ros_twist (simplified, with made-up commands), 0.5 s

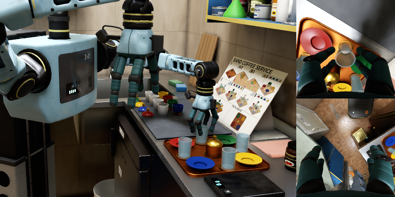R 423 -266 334, 0 0 -100, 0 100 0, 112, tips 19 -66 131, 19 66 131, -19 66 131, -19 -66 131. L 441 331 62, 0 0 -100, 44 90 0, 49, tips 19 33 131, 19 -32 131, -19 -32 131, -19 31 131. Base. Camera 709 -939 526, -35 90 -27, 93 37 3

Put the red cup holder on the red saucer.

right_twist: {linear: {x: 0.000, y: 0.000, z: 0.000}, angular: {x: 0.00, y: 0.00, z: 0.00}}
right_gripper: {position: 0.112}
right_thumb: {thumb_x: 0.000, thumb_y: 0.000, thumb_z: 0.000}
right_index: {index_x: 0.000, index_y: 0.000, index_z: 0.000}
right_middle: {middle_x: 0.000, middle_y: 0.000, middle_z: 0.000}
right_ring: {ring_x: 0.000, ring_y: 0.000, ring_z: 0.000}
left_twist: {linear: {x: -0.046, y: 0.070, z: 0.071}, angular: {x: 0.00, y: 0.00, z: 0.16}}
left_gripper: {position: 0.064}
left_thumb: {thumb_x: 0.000, thumb_y: -0.002, thumb_z: 0.000}
left_index: {index_x: 0.000, index_y: 0.006, index_z: 0.001}
left_middle: {middle_x: 0.000, middle_y: 0.003, middle_z: 0.000}
left_ring: {ring_x: 0.000, ring_y: -0.003, ring_z: 0.000}
cmd_vel: {linear: {x: 0.000, y: 0.000}, angular: {z: 0.000}}
